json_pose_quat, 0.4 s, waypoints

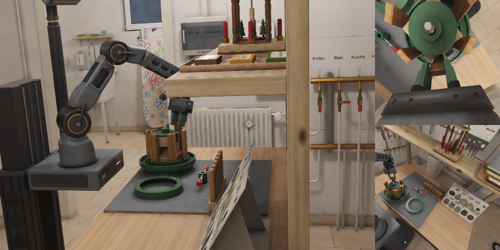R 413 259 199, -17 -30 -94, -87 49 0, 30. Base. Camera 875 -1728 657, -20 95 -22, 98 19 -6
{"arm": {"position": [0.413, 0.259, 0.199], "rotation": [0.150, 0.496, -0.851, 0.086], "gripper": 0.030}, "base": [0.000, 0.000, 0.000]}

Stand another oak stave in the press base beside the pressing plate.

{"arm": {"position": [0.413, 0.259, 0.181], "gripper": 0.020}}
